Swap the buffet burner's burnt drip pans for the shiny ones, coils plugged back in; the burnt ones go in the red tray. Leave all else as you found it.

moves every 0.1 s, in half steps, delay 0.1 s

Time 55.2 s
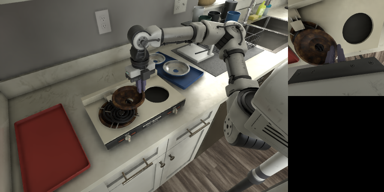C544 R492615368501600500582499557010e577565397

R412500430e387518499
R412504430e389512489
R412506430
R412510430
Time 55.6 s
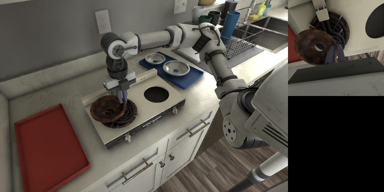C544 R473615353501600500582499557010e553567394

R414516432
R415522433
R415528433
R416532435
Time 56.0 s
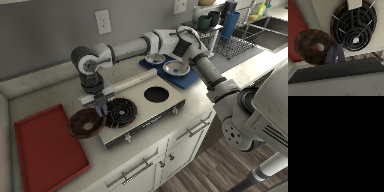C544 R455620338501600500582500557010e532568386

R418536433
R420538436
R430534444
R440528454
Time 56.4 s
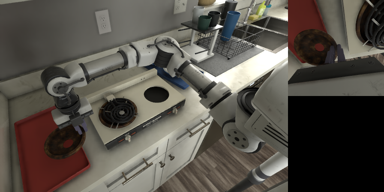C544 R439627325501600500582499557010e515573374

R456524466
R471520478
R483512489
hold
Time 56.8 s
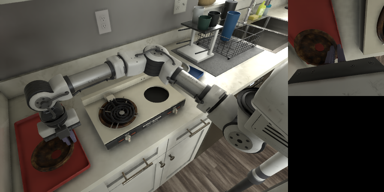C544 R432631319500600500582500557010e508576368

hold
hold
hold
R490514495
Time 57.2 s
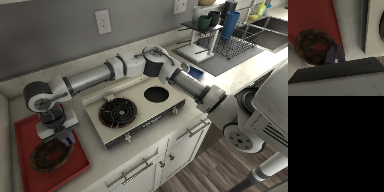C544 R432631319500600500582500557010e508576368

R483530489
R483540489
R488538492
R495530497
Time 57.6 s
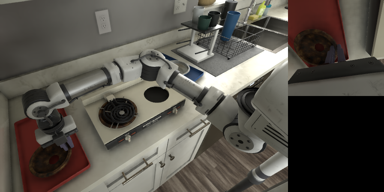C544 R429639317500600500582500557010e505580366

R497522497
R499512498
R500506500500500500513
hold
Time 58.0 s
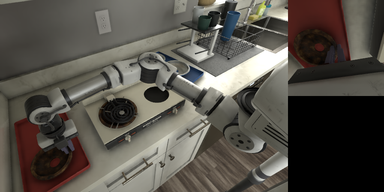C544 R428642317500600500582500557010e505581366

hold
hold
hold
hold
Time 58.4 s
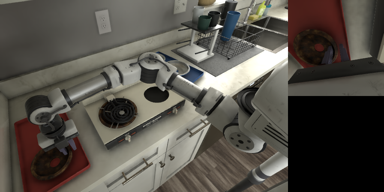C544 R428642317500600500582500557023e505581366

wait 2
R503480503
R506460510
R521446534500502500500
R539446559500506500500
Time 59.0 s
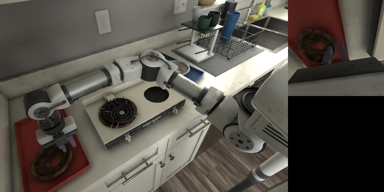C544 R429637319500600500582500557023e506579367

R551454580500508500500
R557464586500508500500
R558468587500508500500
R559472589502508499500
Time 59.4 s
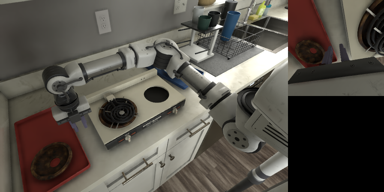C544 R440627335499600500585501552023e518574377

R559476592500510497500
R559484592499512498500e577486542
R559490592500512500500
R562494592500512500500
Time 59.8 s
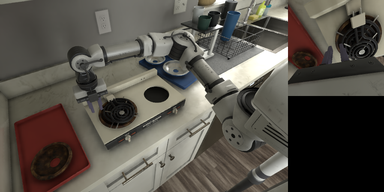C544 R454623357499600500590500544023e538570390

R562498592500512500500
R560500593500512497500
R560500593500512497500
R560500593500512500500
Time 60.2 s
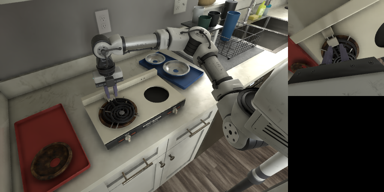C544 R466622376500600500593500536023e555571396

R560500593500514500500
R560500593500514500500
R560500590502514499500
R562500592502514499500
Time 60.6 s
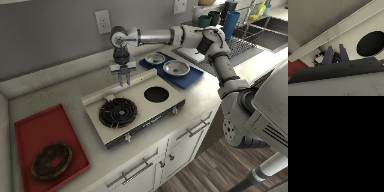C544 R479622396500600500596500527023e569572399

R560500593500514500500
R560502593500512500500
R560502593500512500500
R560502593500514500500
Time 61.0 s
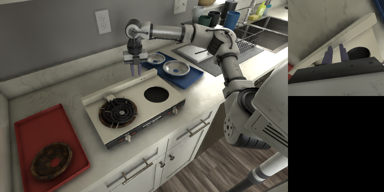C544 R491622416500600500598500518023e580574399

R560504593502514499500
R560506590502512499500
R560508590500512500500
R559512592500512500500
